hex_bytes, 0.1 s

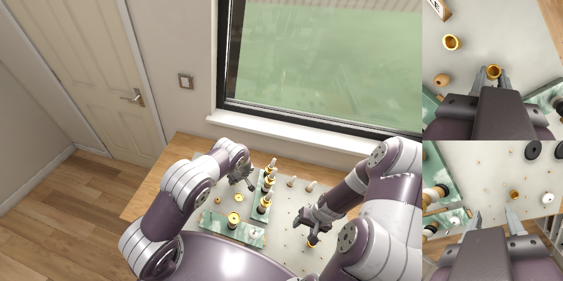R 372 752 210, 0 100 0, 92 0 -39, 54. L 121 849 472, -11 97 21, 90 1 44, 29. Base. Camera 904, 0 74 67, 100 0 0

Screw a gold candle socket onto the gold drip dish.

8008008008008008006C381E83480A78E9AB8DAFFF800800800
